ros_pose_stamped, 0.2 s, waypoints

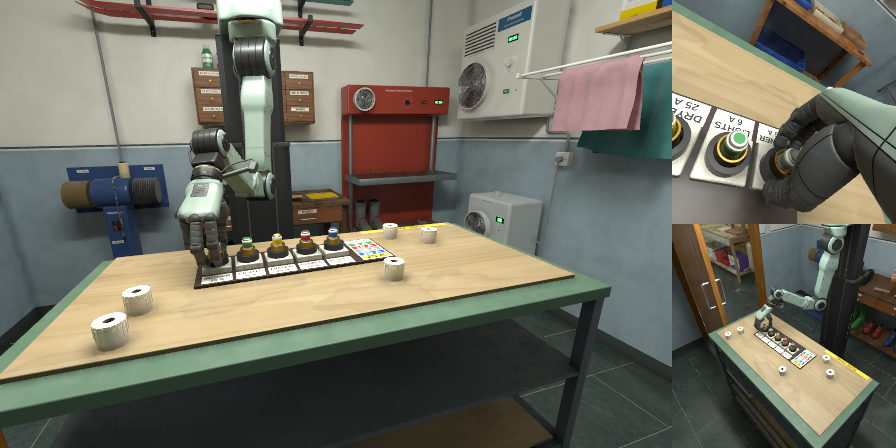R 535 -163 52, -1 4 -100, 95 -31 -2, 45, tips 19 22 149, 31 85 150, 8 87 149, -13 52 68. Base. Camera 1236 -121 300, -91 31 -27, 32 95 -2
pose: {position: {x: 0.5349, y: -0.1628, z: 0.0523}, orientation: {x: -0.809, y: -0.587, z: -0.009, w: 0.018}}
gripper: {position: 0.0447}
thumb: {thumb_x: 0.0194, thumb_y: 0.0219, thumb_z: 0.1490}
index: {index_x: 0.0312, index_y: 0.0846, index_z: 0.1501}
middle: {middle_x: 0.0077, middle_y: 0.0868, middle_z: 0.1494}
ring: {ring_x: -0.0135, ring_y: 0.0521, ring_z: 0.0678}
base: {forward: 0.0000, left: 0.0000, turn_left: 0.000}

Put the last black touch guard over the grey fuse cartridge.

pose: {position: {x: 0.5349, y: -0.1629, z: 0.0532}, orientation: {x: -0.804, y: -0.594, z: -0.009, w: 0.019}}
gripper: {position: 0.0458}
thumb: {thumb_x: 0.0194, thumb_y: 0.0209, thumb_z: 0.1490}
index: {index_x: 0.0312, index_y: 0.0856, index_z: 0.1501}
middle: {middle_x: 0.0077, middle_y: 0.0878, middle_z: 0.1494}
ring: {ring_x: -0.0134, ring_y: 0.0522, ring_z: 0.0678}
base: {forward: -0.0001, left: 0.0000, turn_left: 0.000}
